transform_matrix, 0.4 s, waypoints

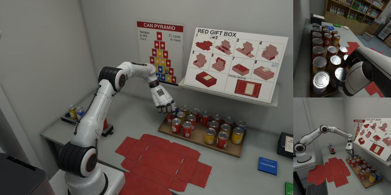R 720 -128 96, 18 -16 -97, -67 -74 0, 27, tips 21 34 176, 22 101 178, 10 62 92, -14 59 81, -31 59 74. Base. Camera -332 -517 1011, 72 38 -58, 42 -90 -6
matrix: 0.724 -0.667 0.176 0.720 -0.648 -0.745 -0.159 -0.128 0.237 0.001 -0.971 0.096; gripper: 0.027; thumb: 0.021 0.034 0.176; index: 0.022 0.101 0.178; middle: 0.010 0.062 0.092; ring: -0.014 0.059 0.081; little: -0.031 0.059 0.074
base: 0.000 0.000 0.000

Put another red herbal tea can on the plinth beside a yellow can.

matrix: 0.752 -0.633 0.185 0.715 -0.615 -0.774 -0.150 -0.106 0.238 -0.001 -0.971 0.165; gripper: 0.012; thumb: 0.024 0.065 0.167; index: 0.026 0.070 0.169; middle: 0.010 0.062 0.090; ring: -0.015 0.060 0.080; little: -0.030 0.059 0.073
